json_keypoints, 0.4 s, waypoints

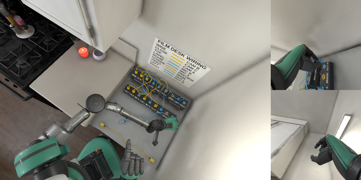R 358 57 513, 54 80 27, -12 -24 96, 16, tips 15 25 124, 15 69 125, 7 43 74, -10 40 67, -21 39 60. L 684 13 119, 47 13 -87, -73 61 -31, 0, tips 19 -36 124, 16 -56 126, 6 -45 63, -10 -43 56, -22 -42 51. Base. Camera 346 77 1028, 25 27 -93, 86 -51 8
{"right": {"points": [293.2, -38.7, 480.1, 360.1, 61.3, 495.3, 355.8, 52.6, 529.8], "thumb": [14.9, 25.1, 124.4], "index": [15.3, 69.0, 125.0], "middle": [6.7, 43.0, 74.3], "ring": [-9.8, 39.7, 66.6], "little": [-20.9, 38.8, 59.7]}, "left": {"points": [627.2, -2.0, 223.2, 676.9, 19.2, 115.6, 691.5, 7.0, 121.8], "thumb": [18.7, -36.2, 124.3], "index": [15.9, -56.3, 125.9], "middle": [6.4, -44.7, 62.9], "ring": [-10.1, -43.2, 55.8], "little": [-21.9, -41.9, 51.2]}, "base": [0.0, 0.0, 0.000]}

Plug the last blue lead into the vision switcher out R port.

{"right": {"points": [293.2, -38.8, 479.9, 360.0, 61.3, 495.1, 355.7, 52.6, 529.5], "thumb": [14.8, 24.9, 124.5], "index": [15.2, 68.7, 125.0], "middle": [6.7, 43.0, 74.4], "ring": [-9.9, 39.7, 66.5], "little": [-21.1, 39.2, 59.4]}, "left": {"points": [652.5, 3.3, 200.3, 717.4, 38.5, 105.1, 728.9, 22.6, 109.2], "thumb": [19.7, -67.2, 109.3], "index": [22.8, -24.5, 109.0], "middle": [6.3, -44.7, 62.9], "ring": [-10.2, -43.5, 55.5], "little": [-21.5, -41.9, 51.3]}, "base": [0.0, 0.1, 0.000]}
